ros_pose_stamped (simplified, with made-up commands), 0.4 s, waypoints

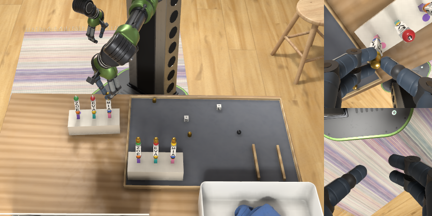R 73 -199 641, 0 -1 -100, 100 0 0, 27, tips 0 -23 145, 12 22 147, -12 22 147. L 563 358 986, 0 1 -100, 4 -100 -1, 4, tips 0 11 145, 12 -10 146, -12 -10 146. Base. Camera 1330 1181 2102, -54 -42 -73, -63 78 2
right_pose: {position: {x: 0.0734, y: -0.1986, z: 0.6406}, orientation: {x: 0.706, y: 0.708, z: -0.001, w: 0.002}}
right_gripper: {position: 0.0274}
right_thumb: {thumb_x: 0.0000, thumb_y: -0.0229, thumb_z: 0.1455}
right_index: {index_x: 0.0115, index_y: 0.0216, index_z: 0.1467}
right_middle: {middle_x: -0.0115, middle_y: 0.0216, middle_z: 0.1467}
left_pose: {position: {x: 0.5631, y: 0.3583, z: 0.9857}, orientation: {x: -1.000, y: -0.021, z: 0.000, w: 0.003}}
left_gripper: {position: 0.0037}
left_thumb: {thumb_x: 0.0000, thumb_y: 0.0107, thumb_z: 0.1448}
left_index: {index_x: 0.0115, index_y: -0.0100, index_z: 0.1462}
left_middle: {middle_x: -0.0115, middle_y: -0.0102, middle_z: 0.1461}
base: {forward: 0.0000, left: 0.0000, turn_left: 0.000}

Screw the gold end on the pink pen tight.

right_pose: {position: {x: 0.0733, y: -0.1986, z: 0.6407}, orientation: {x: 0.706, y: 0.708, z: -0.001, w: 0.003}}
right_gripper: {position: 0.0272}
right_thumb: {thumb_x: 0.0000, thumb_y: -0.0231, thumb_z: 0.1456}
right_index: {index_x: 0.0115, index_y: 0.0212, index_z: 0.1471}
right_middle: {middle_x: -0.0115, middle_y: 0.0212, middle_z: 0.1471}
left_pose: {position: {x: 0.5615, y: 0.3575, z: 0.9859}, orientation: {x: -0.994, y: 0.108, z: 0.001, w: 0.001}}
left_gripper: {position: 0.0000}
left_thumb: {thumb_x: 0.0000, thumb_y: 0.0037, thumb_z: 0.1421}
left_index: {index_x: 0.0115, index_y: -0.0054, index_z: 0.1442}
left_middle: {middle_x: -0.0115, middle_y: -0.0041, middle_z: 0.1437}
base: {forward: 0.0000, left: 0.0001, turn_left: 0.000}
